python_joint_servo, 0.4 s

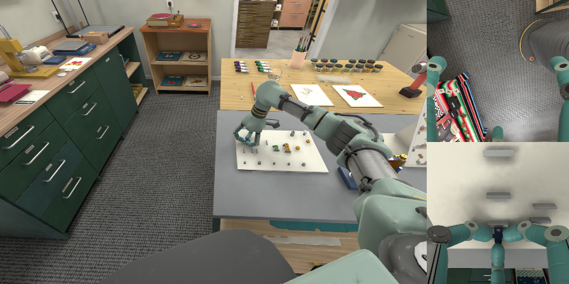R joints 64 45 -63 74 111 -101 -75, 583 -325 15, 7 19 -98, -64 76 10, 17, tips 0 -16 133, 14 8 133, -14 8 133. L joints 4 135 5 100 -79 109 -115, 336 444 397, 0 0 -100, 0 -100 0, 142, tips 0 82 147, 71 -41 147, -71 -41 147. Torso joints 408. Base. Head -18 45. Camera 102 -25 565, 67 -22 -71, -31 -95 0
right.servo_j([1.125, 0.788, -1.099, 1.285, 1.929, -1.769, -1.305])
right.gripper.move(0.017)
right.move_thumb(0.000, -0.016, 0.133)
right.move_index(0.014, 0.008, 0.133)
right.move_middle(-0.014, 0.008, 0.133)
left.servo_j([0.062, 2.357, 0.085, 1.742, -1.386, 1.908, -2.004])
left.gripper.move(0.142)
left.move_thumb(0.000, 0.082, 0.147)
left.move_index(0.071, -0.041, 0.147)
left.move_middle(-0.071, -0.041, 0.147)
torso.move(0.408)
base.move(0.000, 0.000, 0.000)
head.move(-0.316, 0.786)

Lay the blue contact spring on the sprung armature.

right.servo_j([1.125, 0.791, -1.099, 1.290, 1.930, -1.770, -1.303])
right.gripper.move(0.002)
right.move_thumb(0.000, -0.009, 0.133)
right.move_index(0.009, 0.005, 0.132)
right.move_middle(-0.007, 0.004, 0.133)
left.servo_j([0.061, 2.357, 0.085, 1.741, -1.385, 1.908, -2.004])
head.move(-0.314, 0.786)
